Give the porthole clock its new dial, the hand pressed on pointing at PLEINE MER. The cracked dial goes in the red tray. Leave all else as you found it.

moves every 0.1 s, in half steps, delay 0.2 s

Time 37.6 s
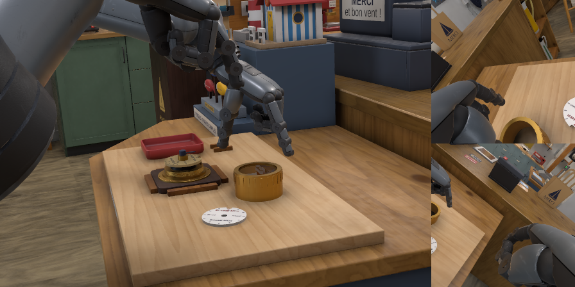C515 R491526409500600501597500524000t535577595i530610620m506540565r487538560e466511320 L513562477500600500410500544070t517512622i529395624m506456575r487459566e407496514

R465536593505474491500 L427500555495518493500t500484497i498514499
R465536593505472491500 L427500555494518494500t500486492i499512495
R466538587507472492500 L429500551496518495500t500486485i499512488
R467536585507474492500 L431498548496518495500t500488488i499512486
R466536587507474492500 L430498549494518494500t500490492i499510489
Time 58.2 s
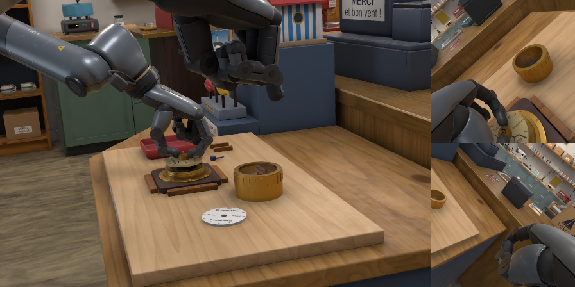C515 R503527381507600505581491558000t535577595i530610620m506540565r487538560e443514291 L482572499500600500403500477004t517469607i525441610m506455564r486457556e374504525

L493504505502396501500
L491504504502396501500
L492506502502396501500e593498475
L492506502501396503500
L492506502502396504500
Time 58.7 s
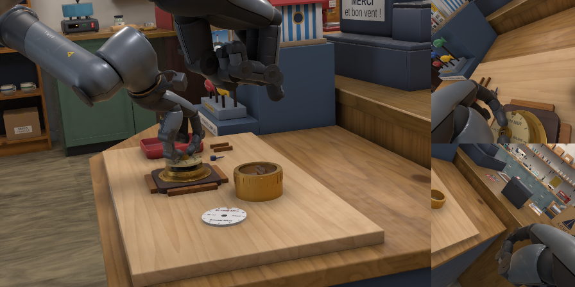C515 R503527381507600505581491558000t535577595i530610620m506540565r487538560e443514291 L482572499501600499462499408005t518469607i525441609m506455564r486457556e391504523

L493506500502396504500e577502463
L494506499501414503500e560488463
L493506500501438503500e540484470
L495506501501454503500e529480473
L495506501501460503500e524478475
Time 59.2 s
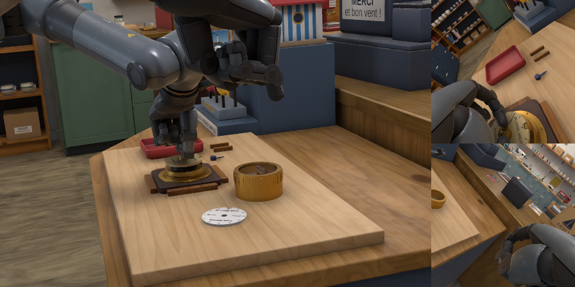C515 R503527381507600505581491558000t535577595i530610620m506540565r487538560e443514291 L481572499501600499547499412005t517470607i525442609m506455564r486457556e411503514

L494508499499462502500e524466467
L496508500499468502500e522450457
L495506501501482503500e515466470
hold
hold
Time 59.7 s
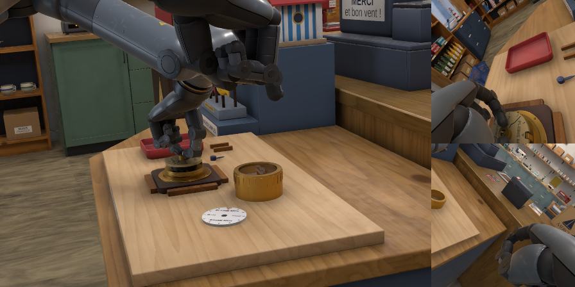C515 R503527381507600505581491558000t535577595i530610620m506540565r487538560e443514291 L481572499501600500574499433005t517470607i525442609m506455564r486457556e419493504

hold
Lt501494499i500507496
Lt500499500i500501500
Lt500501500i500499500
Lt500502500i500498500
Lt500503500i500497500
Lt499503500i500497500
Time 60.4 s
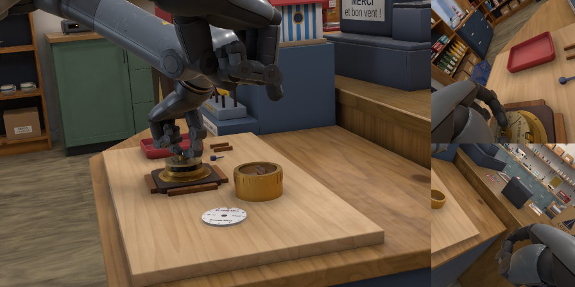C515 R503527381507600505581491558000t535577595i530610620m506540565r487538560e443514291 L481572499501600500574499433006t517471607i525441609m506455564r486457556e419493504

Lt500508502i501491500m500501504r500501503
Lt500507501m500501507r500502506
Lt500506501m500502507r500503507
Lt500499500i500498500m500500506r500501506
Lt500496500m500500505r500500505
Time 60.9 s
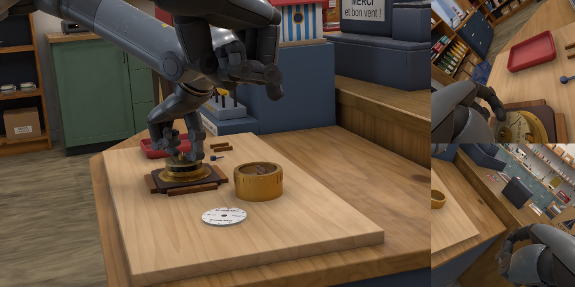C515 R503527381507600505581491558000t535577595i530610620m506540565r487538560e443514291 L480573499500600500574500433018t517479608i526432609m506456568r487459560e419493504

hold
L502498501500520500500
L502498501498560499500
L500496500498590499500e453482526
L499496502500602500500
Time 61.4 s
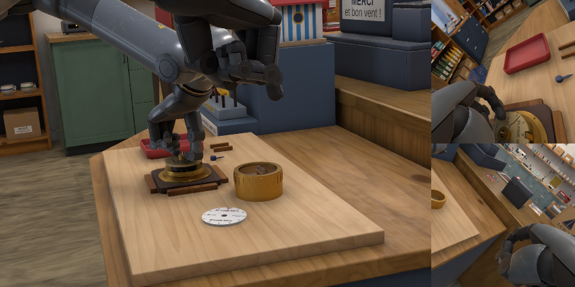C515 R503527381507600505581491558000t535577595i530610620m506540565r487538560e443514291 L481573499500600500566500425016t517476608i526432609m506457574r487460566e418493505

L501498503501602498500
L501500503499602497500
L502500504498602499500e413510542
L502502504500602500500
L502500501498602499500
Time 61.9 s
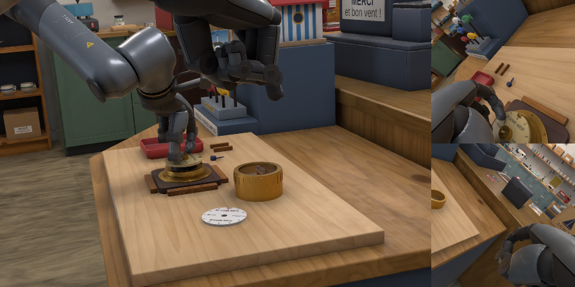C515 R503527381507600505581491558000t535577595i530610620m506540565r487538560e443514291 L481572500500600500466499406016t517476608i526432609m506457574r487460566e397492517

L502500501498602499500
L502500504498600499500
L502500504498596499500
L503500502498590499500
L503498502498580499500
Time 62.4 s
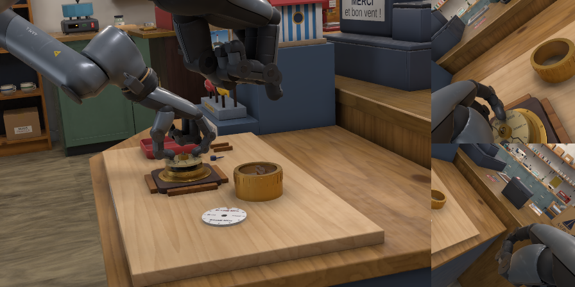C515 R503526381507600505581491558000t535577595i530610620m506540565r487538560e443514291 L482572500499600500404499473016t517476608i526432609m506457574r487460566e376498523

L503498502498570499500
L503500499498566499500
L503500499500568500500
L501498498499568502500e533510503
L502498497499572502500e538524506
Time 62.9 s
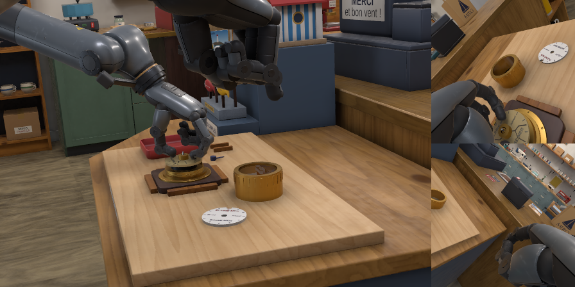C515 R503527381507600505581491558000t535577595i530610620m506540565r487538560e443514291 L482572500500600500406500534016t517476608i526432609m506457574r487460566e375498523

L499502497499586502500
L500500496498598499500
L501500494498604499500
L500502493499604502500
L499502495499604502500
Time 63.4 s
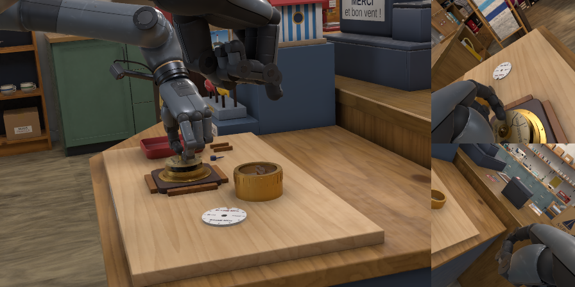C515 R503527381507600505581491558000t535577595i530610620m506540565r487538560e443514291 L483572499501600500467500594016t517476608i526432609m506457574r487460566e392504523

L498502496500604500500
L497502498502604501500e579518463
L496500500502594501500
L498500499502556501500
hold
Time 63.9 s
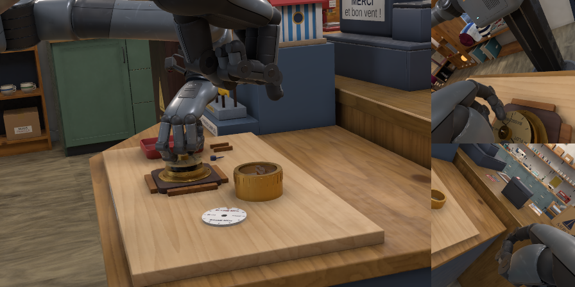C515 R503526381507600505581491558000t535577595i530610620m506540565r487538560e443514291 L483572498501600498551501586016t517476608i526432609m506457574r487460566e410509517

L498500503503502502500
hold
hold
L500500500t500498500i500504500
L500500500502500501500t500496500i499505500
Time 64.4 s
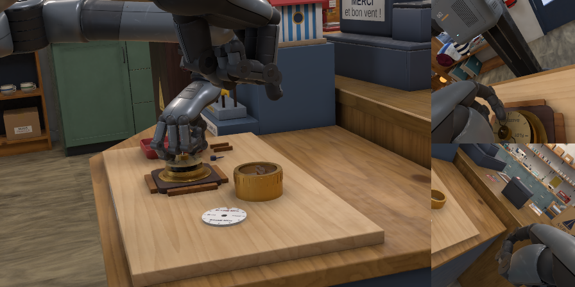C515 R503527381507600505581491558000t535577595i530610620m506540565r487538560e443514291 L482572498500600499564500577016t517476608i526432609m506457574r487460566e415511514

L499500502i499505500
Lt500497500i499505500
Lt500498500i499505500
Lt500498500i499505500
L500500500t500497500i499506500
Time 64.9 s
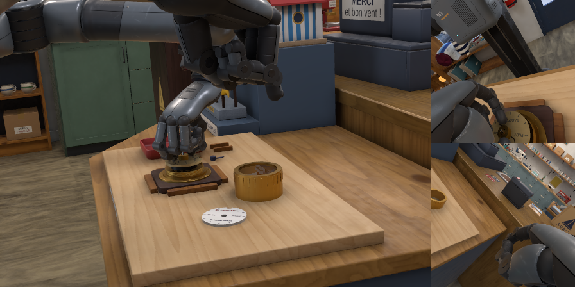C515 R503527381507600505581491558000t535577595i530610620m506540565r487538560e443514291 L482572498500600500564500577008t517472608i525438609m506457574r487460566e415511514

L500500500500494500500i500501499
L502500501500458500500t500500499i500502498
L503500502501418498500t501497498i500505497m500500498r500500498e445486531
L501500505501400498500t501495497i500507496m500500497r500500497
L501498505500396500500t501494497e416476533
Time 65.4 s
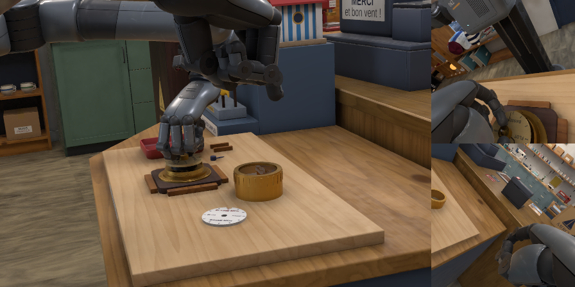C515 R503527381507600505581491558000t535577595i530610620m506540565r487538560e443514291 L483572498500600500546500589005t517470608i525441609m506457574r487460566e413510515

L501500505500396500500t501495498i500508496m500500497r500500497
L500500507501396498500m500500497r500500497
L499498506501400498500m500500497
L498500508501402498500m500500497r500500497e420478507
L498500508501410498500m500500497e435480501
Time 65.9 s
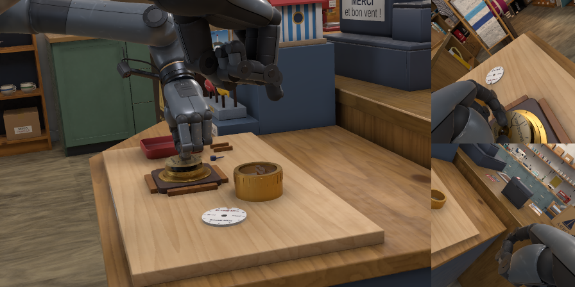C515 R503527381507600505581491558000t535577595i530610620m506540565r487538560e443514291 L483572499499600501453499588004t517469607i525441609m506456570r487460562e391505523

L496500507501420498500m500500497r500499497
L496502507500426500500m500500497
L497502505500426500500r500499498
L495502504501428498500m500499498r500499498
L495502504502426497500r500499499
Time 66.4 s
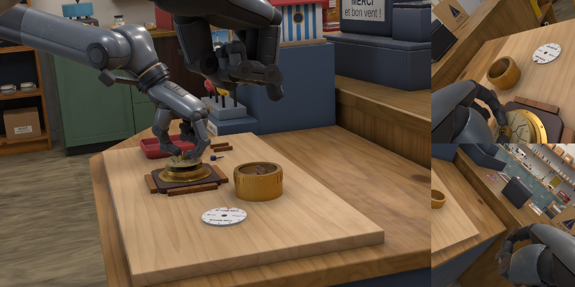C515 R503527381507600505581491558000t535577595i530610620m506540565r487538560e443514291 L483572500499600500402499522004t518469607i525441609m506456565r487459558e374501524

L495502504501418498500m500499499r500499499
L495502504501408498500
L495502501503402499500
L495502501502398501500e571492493
L495502501502398501500
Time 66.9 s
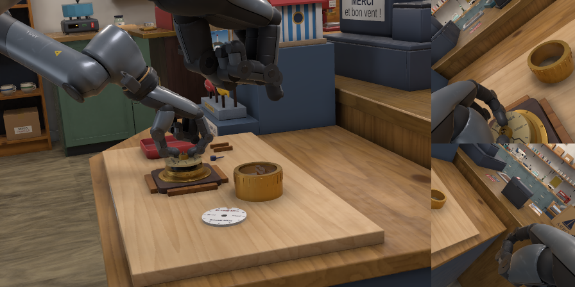C515 R503527381507600505581491558000t535577595i530610620m506540565r487538560e443514291 L482572500500600500416500445005t518469607i525441609m506455564r486457556e380503524

L496502500503396499500
L496502500503398499500e591492470
L497502498500398500500
L498504499500398500500
L499504497502400501500e570502462
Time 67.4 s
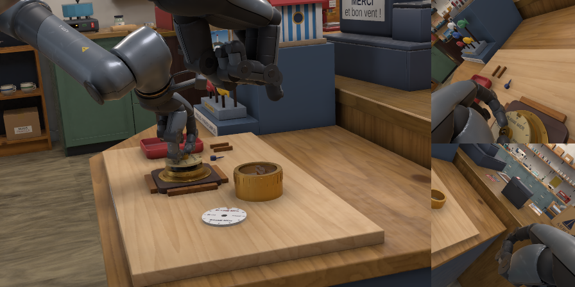C515 R503527381507600505581491558000t535577595i530610620m506540565r487538560e443514291 L481572500500600500489500401005t518470607i525442609m506455564r486457556e399501520

L499504497501410503500e560484456
L501504498499424502500e548468454
L501504498500436500500e539456449
L500504500500462500500e524466463
L499504502500488500500
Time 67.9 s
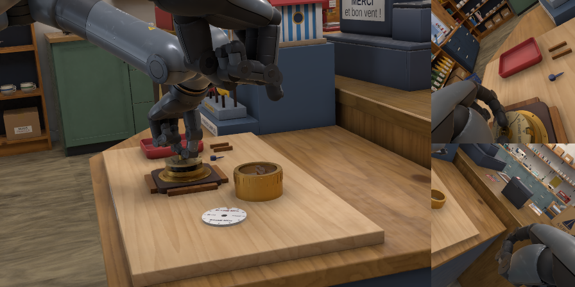C515 R503527381507600505581491558000t535577595i530610620m506540565r487538560e443514291 L481572499500600500566500425005t517470607i525442609m506455564r486457556e416498509

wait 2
Lt501496499i500505497
Lt500499500i500502499
Lt500501500i500499500e501492494
Lt500502500i500498500
Lt500503500i500497500
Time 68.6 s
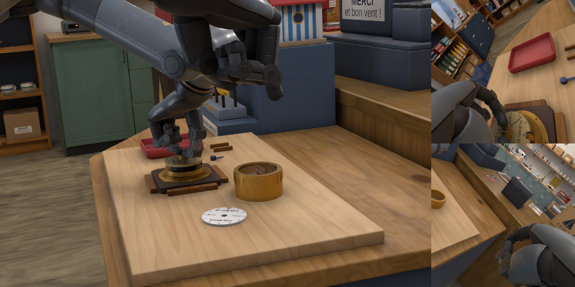C515 R503527381507600505581491558000t535577595i530610620m506540565r487538560e443514291 L481572499499600501574501433005t517470607i525442609m506455564r486457556e419493504

Lt500503500i500497500
Lt500507502i501492500m500501502r500501502
Lt501507501m500500506r500501505
Lt500504501m500502507r500501505
Lt500499500m500501507r500501505
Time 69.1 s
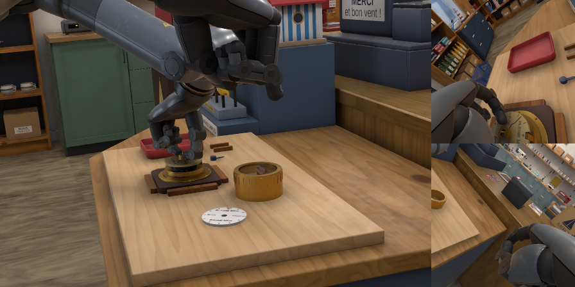C515 R503527381507600505581491558000t535577595i530610620m506540565r487538560e443514291 L481573499499600500574501433011t517474607i525437609m506455564r486457556e419492503

Lt500497500m500500506r500501505
Lr500501505
L500498500500510500500e497492498
L502498501500546500500e481480505
L501496503498584499500
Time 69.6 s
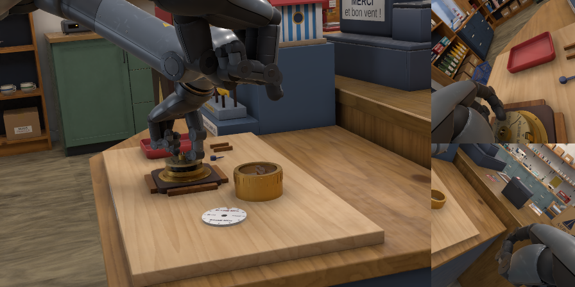C515 R503527381507600505581491558000t535577595i530610620m506540565r487538560e443514291 L481573499499600500573501432016t517476608i526432609m506456574r487460565e419492503

L499498502498600499500
L500498504500602500500
L501500505500602500500
L502500504498602499500
L502500501498602499500
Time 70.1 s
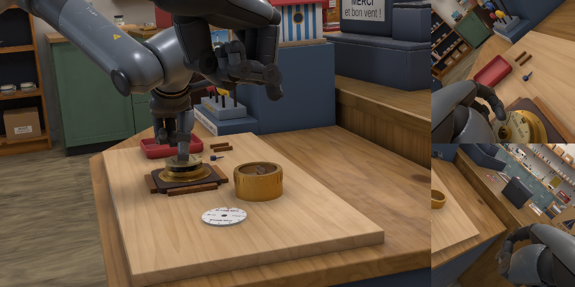C515 R503526381507600505581491558000t535577595i530610620m506540565r487538560e443514291 L481572500499600500511500401015t517476608i526432609m506456574r487460566e408489510

L502500501498602499500
L501500503498602499500
L502500504498600499500
L502500504498598499500
L503500502498594499500
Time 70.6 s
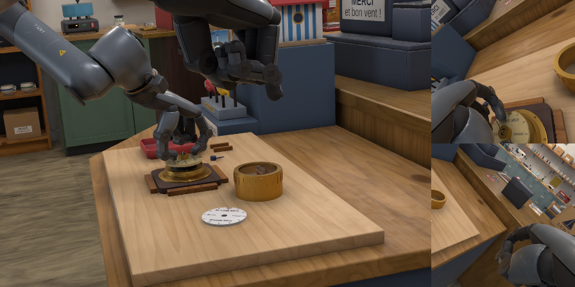C515 R503527381507600505581491558000t535577595i530610620m506540565r487538560e443514291 L482572500499600501418500443015t517476608i526432609m506456574r487460566e380497522

L503498502498584499500
L503500502497574501500
L503500502497568501500e509502501
L503498499498568499500
L501500498500570500500
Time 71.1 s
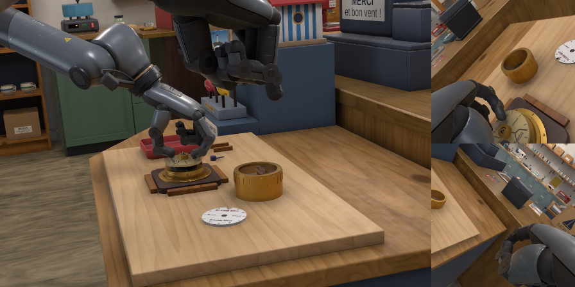C515 R503527381507600505581491558000t535577595i530610620m506540565r487538560e443514291 L482572500499600500402499519015t517476608i526432609m506456574r487460566e375499523

L502498497499570502500e537514503
L500500496499582502500e550530506
L500502496499596502500
L500500496497604501500
L500500496497604501500
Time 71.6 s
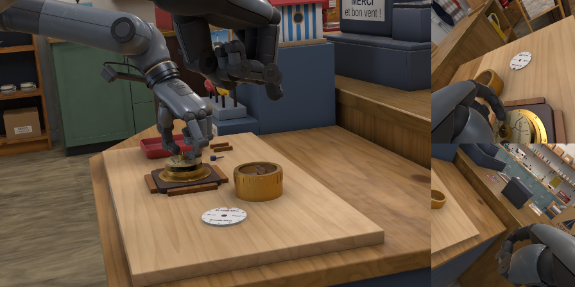C515 R503526381507600505581491558000t535577595i530610620m506540565r487538560e443514291 L483572500500600501431499572015t517476608i526432609m506456574r487460566e383502524

L499502495499604502500e591522474
L498502496502604501500
L497502498502604501500
L496502500501598503500e571514460
L497500501501564503500
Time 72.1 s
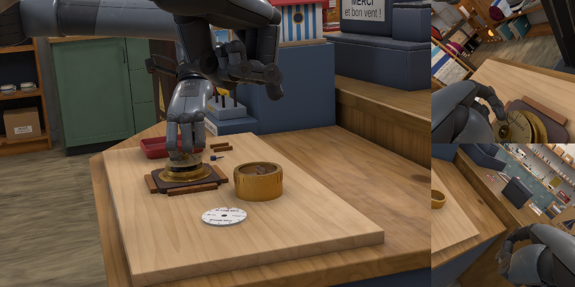C515 R503527381507600505581491558000t535577595i530610620m506540565r487538560e443514291 L483572498501600500521500598015t517476608i526432609m506456574r487460566e406508519

L500498500503524502500
hold
hold
hold
hold
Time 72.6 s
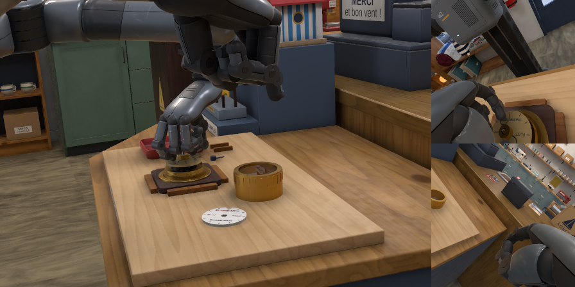C515 R503526381507600505581491558000t535577595i530610620m506540565r487538560e443514291 L482572498500600500564500577015t517476608i526432609m506456574r487460566e416510513

L500502500t500496500i500505500
hold
Lt500496500i500505500
Lt500497500i500505500
Li500505500
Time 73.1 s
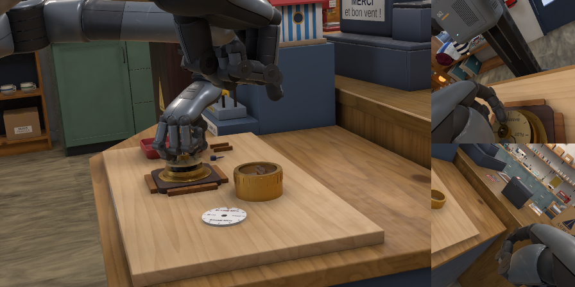C515 R503527381507600505581491558000t535577595i530610620m506540565r487538560e443514291 L482572498499600500564500577011t517473608i526436609m506456574r487460566e416511513

Lt500498500i500505500
Lt500497500i500501500
L500500500499494497500t500500499i500502498
L501500503501458498500t501498498i500505497m500500498r500500499
L502500504500420500500t501495497i500508496m500500497r500500497
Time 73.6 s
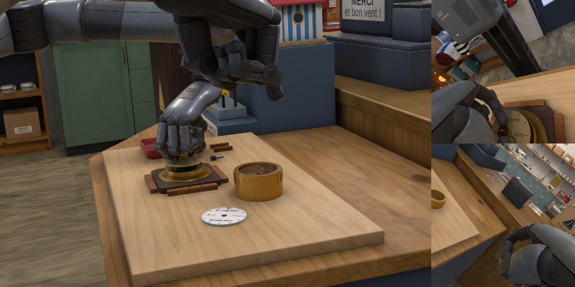C515 R503527381507600505581491558000t535577595i530610620m506540565r487538560e443514291 L482572498500600500564500577006t517470608i525440610m506456574r487460566e415510514

L502498504500400500500t501494497e429482535
L501498505500396500500t501493498i500509496m500500497r500500497
L501498505500396500500m500500497r500500497
L499498506498396499500m500500497e409472521
L499498506499398497500m500500497r500500497
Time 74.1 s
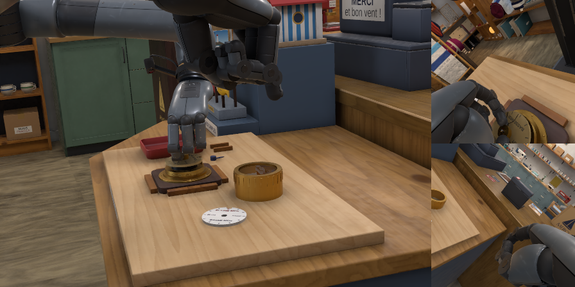C515 R503526381507600505581491558000t535577595i530610620m506540565r487538560e443514291 L483572498500600501500499600004t517469607i525441609m506456571r487460563e401507521

L498500508501400498500m500500497r500500497
L498500508500410500500m500500497
L499500506500420500500m500500497r500499498
L497500505501426498500
L497500505501428498500
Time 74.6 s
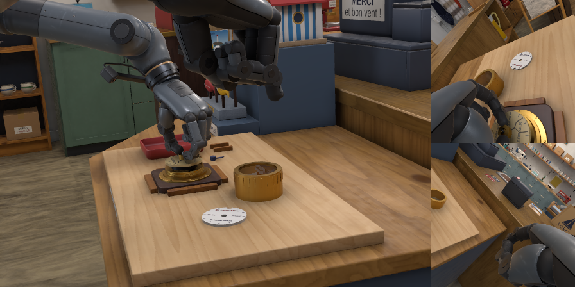C515 R503527380507600505581491558000t535577595i530610620m506540565r487538560e443514291 L483572499499600500420499560004t517469607i525441610m506456567r487460559e380502524

L498500503501428498500m500499498r500499499
L498500503501424498500
L496500502501418498500
L496500502501410498500e531498499
L496500502501402498500
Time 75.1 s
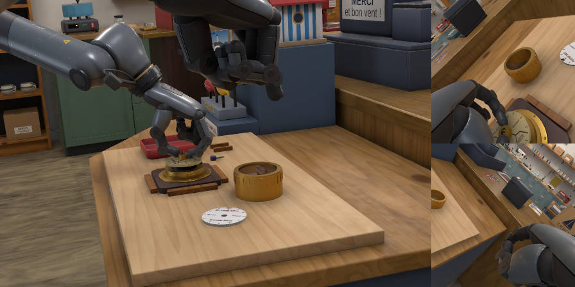C515 R503527381507600505581491558000t535577595i530610620m506540565r487538560e443514291 L482572500499600500401500487005t517469607i525441610m506455563r487458557e374503525

L496500502500398500500
L497500501500398500500e585492485
L497500501501396498500
L497500498501396498500
L497502498500398500500e587496465
